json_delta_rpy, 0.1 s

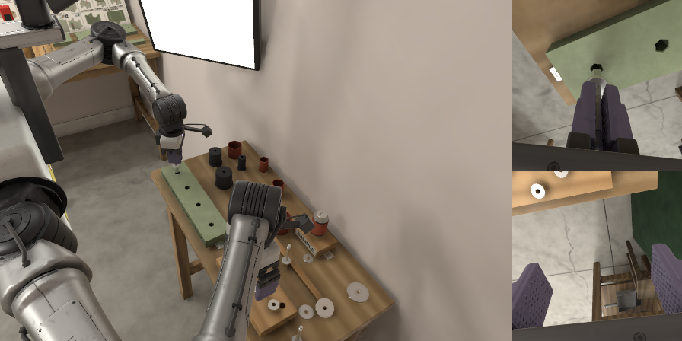R 350 -390 249, 0 0 -100, 0 -100 0, 94. L 410 140 94, 0 0 -100, -55 -84 0, 7. Base. Camera 131 -699 842, 42 61 -67, 85 -53 6

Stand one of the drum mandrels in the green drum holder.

{"left": {"position": {"x": 0.2, "y": -0.1, "z": -2.2}, "rotation": {"roll": 0.0, "pitch": 0.0, "yaw": -0.2}, "grip": 0.00}}
